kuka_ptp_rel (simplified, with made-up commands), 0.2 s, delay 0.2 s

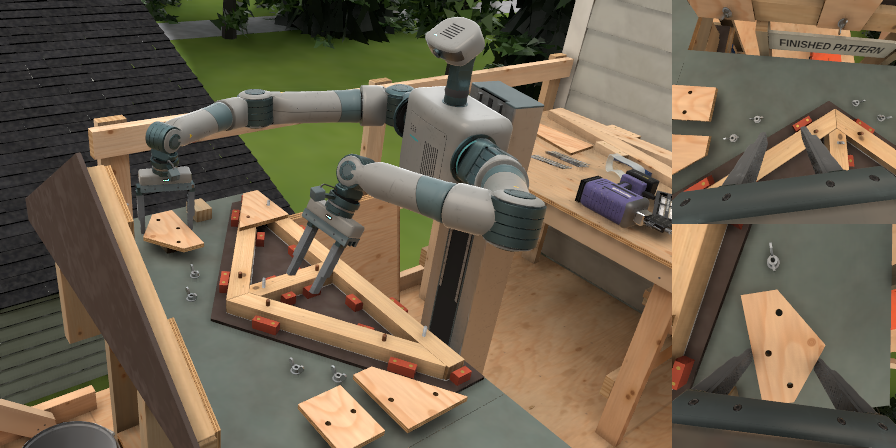R joints 87 19 -85 54 -95 91 -51, 786 -181 43, 0 0 -100, 100 -8 0, 113. L joints 115 58 -108 125 -102 78 92, 591 312 161, 42 6 -91, 38 -92 12, 62. Torso joints 676. Base. Camera 1085 1395 977, -40 -77 -49, -91 41 9

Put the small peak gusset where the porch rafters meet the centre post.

R: PTP_REL {A1 2.02, A2 -1.03, A3 0.64, A4 2.76, A5 1.09, A6 2.32, A7 3.86}
R: GRIP(102.9)
